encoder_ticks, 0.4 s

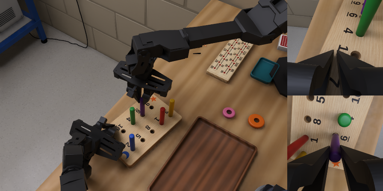R joints 50 46 43 0 92 133, 412 -42 98, -1 0 -100, 99 13 -1, 13. L joints 36 34 94 72 36 74, 451 51 30, 10 -76 -64, -99 -9 -5, 4. Camera 132 341 771, 34 -48 -81, -82 -58 -1
2622,2566,2541,2051,3090,3559,13,2453,2435,3114,2864,2458,2892,4

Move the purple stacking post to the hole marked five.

2621,2573,2526,2050,3100,3122,3,2453,2435,3114,2864,2458,2892,4
